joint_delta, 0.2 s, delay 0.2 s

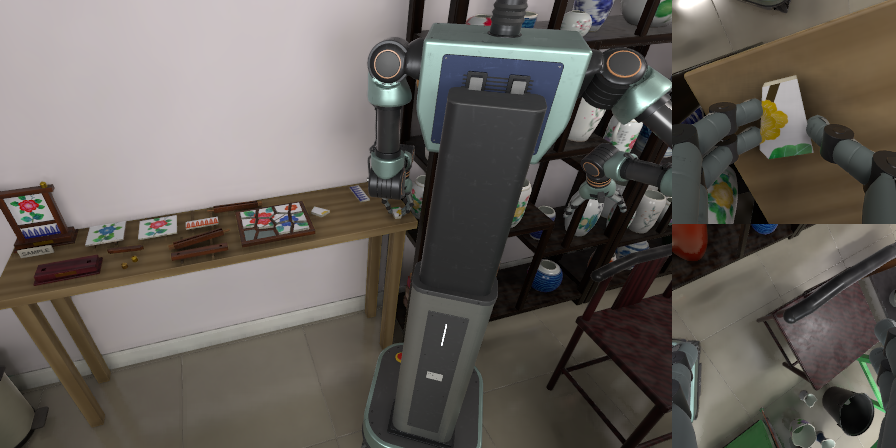R joints -52 52 140 0 -71 127, 274 -382 207, 40 -28 -87, 9 -94 34, 126, tips 0 -75 146, 12 74 147, -12 74 147. L joints -8 -3 91 -3 -82 -77, 366 222 26, 0 1 -100, -22 98 1, 31, tips 0 25 145, 12 -23 146, -12 -24 146. Torso joints 902. Base. Camera -965 67 946, 77 23 -60, 28 -96 0

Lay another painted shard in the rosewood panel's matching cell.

R501496501499498496500 L436594632591433518485t500491498i500507498m500508498 B500500500
